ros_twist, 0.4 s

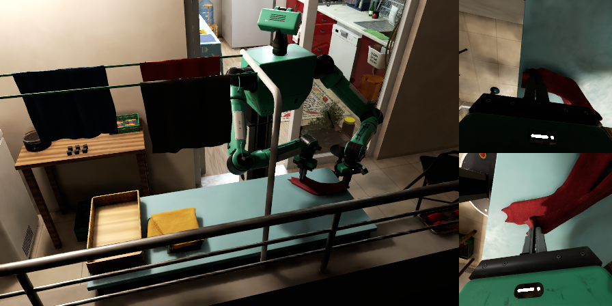R 363 13 881, -1 -1 -100, 91 41 -1, 3. L 499 182 881, 0 1 -100, -16 -99 -1, 4. Base. Camera 1483 -902 2013, -75 33 -58, 40 91 1

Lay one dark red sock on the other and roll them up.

right_twist: {linear: {x: -0.050, y: 0.011, z: -0.073}, angular: {x: 0.00, y: 0.00, z: 0.00}}
right_gripper: {position: 0.003}
left_twist: {linear: {x: -0.058, y: 0.004, z: -0.071}, angular: {x: 0.00, y: 0.00, z: 0.00}}
left_gripper: {position: 0.003}
cmd_vel: {linear: {x: 0.000, y: 0.000}, angular: {z: 0.000}}
